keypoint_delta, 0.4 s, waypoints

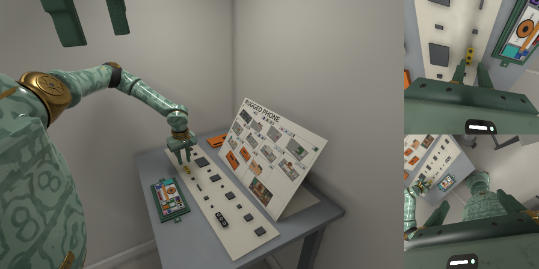R -120 6 277, 0 100 0, -5 0 -100, 110. L -122 537 720, -1 100 -1, -90 -1 -44, 27. Base. Camera 603, -4 50 87, 100 8 0

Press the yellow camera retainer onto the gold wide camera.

R500500500 L506542505499500499499500499 B500500500
